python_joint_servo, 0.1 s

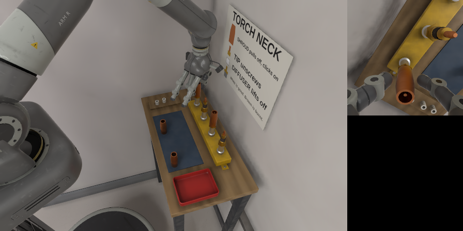R joints -15 57 -20 78 7 57 151, 709 25 991, -1 0 -100, -100 -5 1, 38, tips 0 -32 175, 30 125 157, 0 30 178, -30 124 157. Torso joints 937. Base. Camera 126 -442 1611, 47 50 -73, 71 -71 -3
arm.servo_j([-0.263, 0.998, -0.355, 1.367, 0.123, 1.001, 2.627])
arm.gripper.move(0.038)
arm.move_thumb(0.000, -0.032, 0.175)
arm.move_index(0.030, 0.125, 0.157)
arm.move_middle(0.000, 0.030, 0.178)
arm.move_ring(-0.030, 0.124, 0.157)
torso.move(0.937)
base.move(0.000, 0.000, 0.000)

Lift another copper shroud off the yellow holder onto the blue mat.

arm.servo_j([-0.262, 1.006, -0.351, 1.375, 0.137, 0.974, 2.627])
arm.gripper.move(0.017)
arm.move_thumb(0.000, -0.021, 0.176)
arm.move_middle(0.000, 0.018, 0.178)
